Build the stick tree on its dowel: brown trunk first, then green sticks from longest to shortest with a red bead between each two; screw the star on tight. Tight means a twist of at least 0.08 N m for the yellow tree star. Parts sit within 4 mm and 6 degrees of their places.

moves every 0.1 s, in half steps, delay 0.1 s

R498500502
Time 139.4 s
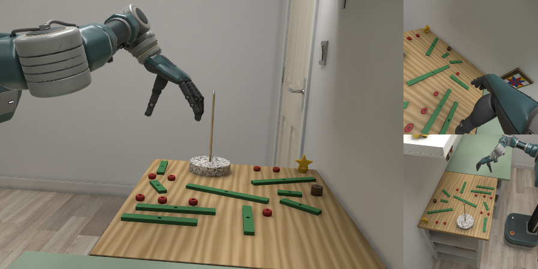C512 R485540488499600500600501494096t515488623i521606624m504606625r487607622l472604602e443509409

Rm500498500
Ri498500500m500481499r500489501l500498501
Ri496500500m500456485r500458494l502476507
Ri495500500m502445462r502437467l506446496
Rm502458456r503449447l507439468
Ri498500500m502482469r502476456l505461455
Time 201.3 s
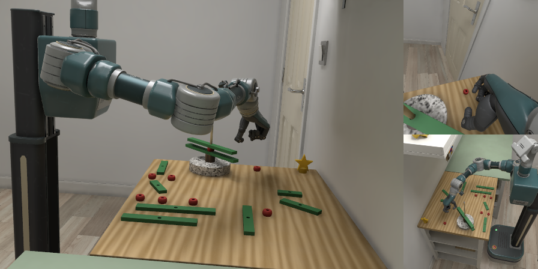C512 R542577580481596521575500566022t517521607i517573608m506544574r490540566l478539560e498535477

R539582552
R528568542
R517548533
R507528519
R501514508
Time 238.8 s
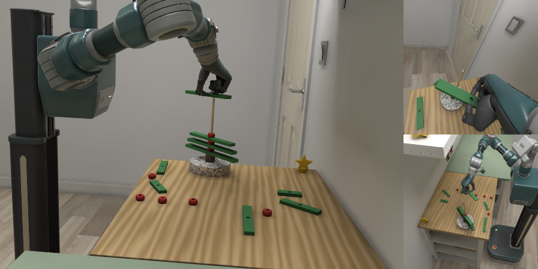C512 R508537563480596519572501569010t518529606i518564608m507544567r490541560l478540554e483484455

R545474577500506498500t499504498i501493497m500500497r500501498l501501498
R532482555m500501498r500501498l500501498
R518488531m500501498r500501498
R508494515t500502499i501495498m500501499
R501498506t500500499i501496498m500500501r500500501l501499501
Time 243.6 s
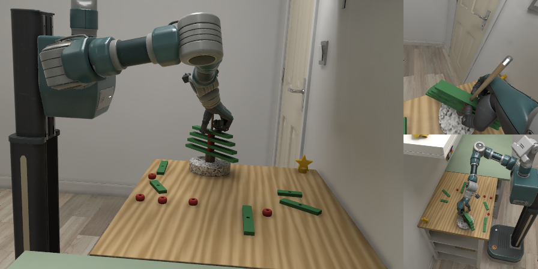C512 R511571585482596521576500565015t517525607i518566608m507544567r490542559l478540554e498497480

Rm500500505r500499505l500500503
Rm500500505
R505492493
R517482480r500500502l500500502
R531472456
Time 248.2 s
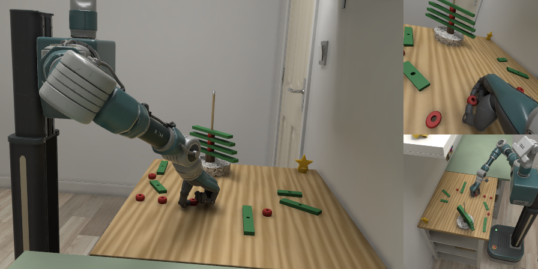C512 R500604507482596521575500566009t517529606i518562608m507544573r490540565l479539559e450519420

R495438546t501503499m500500497r500500497l501501498
R493440574498500500500m500500497r500500497l500500498
R494446594m500500497l500500498
R493452604m500500497r500500497l500500498
R495452606
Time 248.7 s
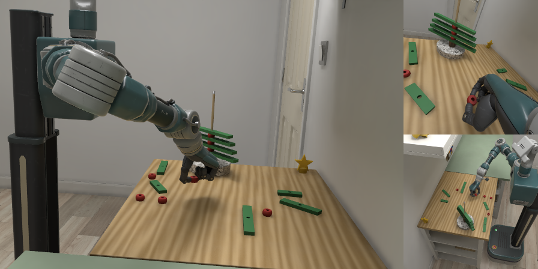C512 R499590519482596520575500566008t518530607i518562608m507544568r490540561l479539555e456517423

R499446605m500500497r500501498l500501498
R508438600
R515432593500502498500e574466563
R520426586m500501499r499501499l500501499e565454566
R525422580
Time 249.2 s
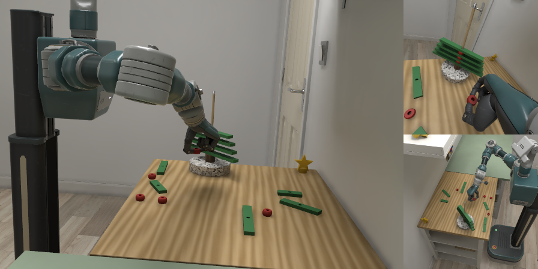C512 R500576545482596520575500566008t518530607i518562608m507544565r490541558l479540552e477513438

R527418577
R532414573
R534412570
R537412566e524448558
R537410566e520448559
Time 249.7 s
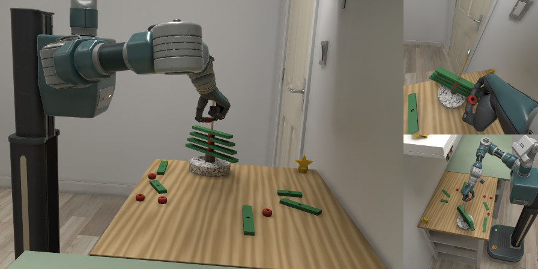C512 R508556563482596521576500565008t518530607i518562608m507545564r490542557l478541552e489501454

R535412564e518456559
R534416559e516462559
R529432549e511472548
R521450535e507480535
R511472520
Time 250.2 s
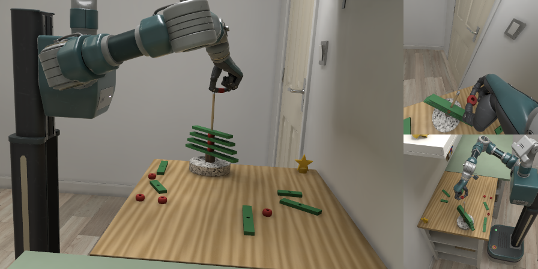C512 R517535578482596521576500565008t518530607i518562608m507545564r490542557l478541552e493490469

R505486511
R499496504
hold
hold
hold
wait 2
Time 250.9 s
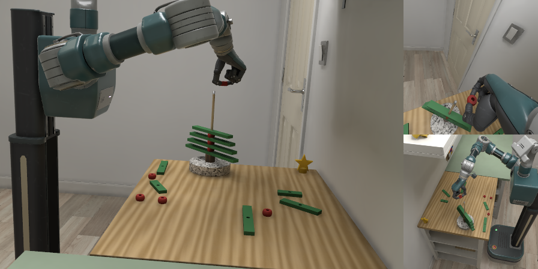C512 R519531581482596521576500565008t518530607i518562608m507545564r490542557l478541552e494488472

R497502504
hold
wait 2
R480506511t499502498r500501500
R467512521
R458516526
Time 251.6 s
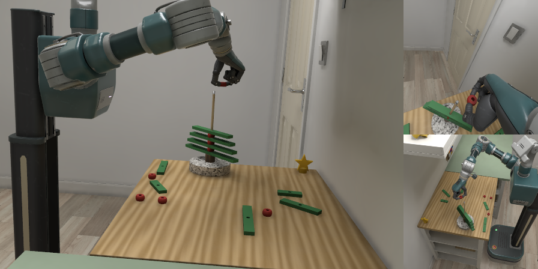C512 R517532582482596521576500565008t518530607i518562608m507545564r490542557l478541552e494488472

R464514523
R478514515
R491514507
R497514504
R498514502
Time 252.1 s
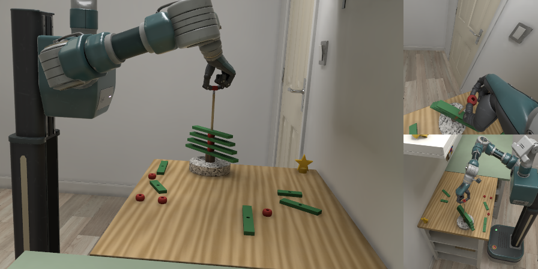C512 R511536585482596521576500565008t517530606i518562608m507545564r490542557l478541552e495488475

hold
hold
hold
R498506502
R499512504
R499516504
